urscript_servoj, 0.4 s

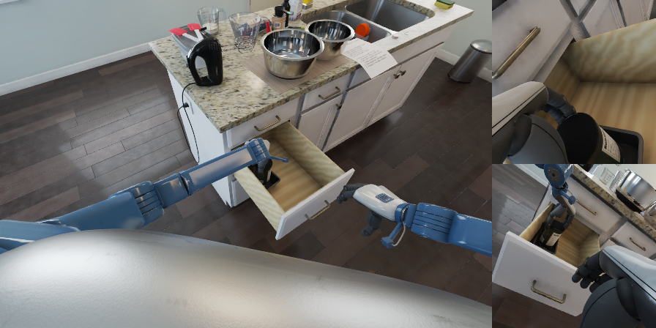R joints 58 72 -102 119 -162 25 -126, 541 -298 294, 6 5 -100, 82 57 8, 112, tips 21 0 177, 30 133 178, 5 134 178, -18 133 173, -39 135 152. L joints 34 17 -57 73 6 -60 59, 791 70 168, -1 0 -100, -100 -8 1, 74, tips 21 -17 177, 34 -115 178, 9 -110 178, -15 -61 79, -31 -59 73. Torso joints 443. Camera 130 12 1076, 58 12 -81, 19 -98 0
servoj([1.0042, 1.2582, -1.7869, 2.0842, -2.8335, 0.4315, -2.2051]) # right
rq_move(45) # right
set_thumb([0.021, 0.000, 0.177]) # right
set_index([0.030, 0.133, 0.178]) # right
set_middle([0.005, 0.134, 0.178]) # right
set_ring([-0.018, 0.133, 0.173]) # right
set_little([-0.039, 0.135, 0.152]) # right
servoj([0.5938, 0.2916, -0.9948, 1.2773, 0.1030, -1.0507, 1.0252]) # left
rq_move(116) # left
set_thumb([0.021, -0.017, 0.177]) # left
set_index([0.034, -0.115, 0.178]) # left
set_middle([0.009, -0.110, 0.178]) # left
set_ring([-0.015, -0.061, 0.079]) # left
set_little([-0.031, -0.059, 0.073]) # left
set_torso([0.443])

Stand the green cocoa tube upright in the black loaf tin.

set_ring([-0.018, 0.134, 0.173]) # right
servoj([0.5777, 0.2693, -0.9943, 1.2088, 0.0718, -0.9837, 1.0399]) # left
rq_move(144) # left
set_thumb([0.023, -0.042, 0.173]) # left
set_index([0.033, -0.097, 0.176]) # left
set_middle([0.009, -0.101, 0.175]) # left
